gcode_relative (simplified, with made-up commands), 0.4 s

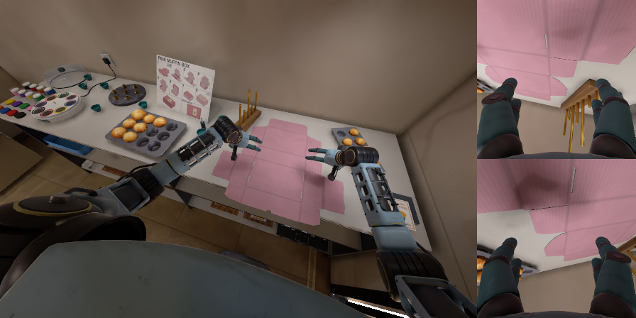R 634 -215 98, 51 17 -84, 1 98 21, 112, tips 19 -66 131, 19 66 131, -19 66 131, -19 -66 131. L 586 139 128, 51 -18 -84, 1 98 -21, 112, tips 19 66 131, 19 -66 131, -19 -66 131, -19 66 131. Base. Head 18 55. Camera 123 22 692, 54 18 -82, 31 -95 0

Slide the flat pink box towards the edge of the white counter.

T1 G91 G1 X0.3 Y-0.8 Z-11.9 A0.0 B0.0 C0.0 S88.7
T1 M100 (thumb) 0.0 15.0 0.2
T1 M100 (index) 0.0 -14.3 0.2
T1 M100 (middle) 0.0 -14.8 0.2
T1 M100 (ring) 0.0 14.4 0.2
T2 G91 G1 X13.8 Y-0.4 Z-19.8 A0.0 B0.0 C0.0 S87.5
T2 M100 (thumb) 0.0 -15.7 0.3
T2 M100 (index) 0.0 15.2 0.4
T2 M100 (middle) 0.0 15.2 0.4
T2 M100 (ring) 0.0 -15.1 0.3
